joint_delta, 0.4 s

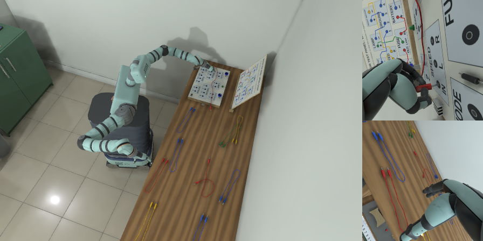R joints -62 56 99 122 132 -88 15, 244 -552 191, -1 -15 -99, 100 -1 -1, 81, tips 13 -10 103, 18 89 104, 3 90 105. L joints 73 73 -54 76 62 -39 -9, 745 429 54, 52 54 -67, -75 66 -5, 1, tips 12 -29 90, 15 -47 93, 5 -38 53. Torso joints 118. Base. Camera 410 -1189 1615, 4 56 -83, 100 3 6

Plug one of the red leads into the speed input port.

R500499502500502499499500 L506506500505512491496499t505478486i505523480m500500500 B500500500
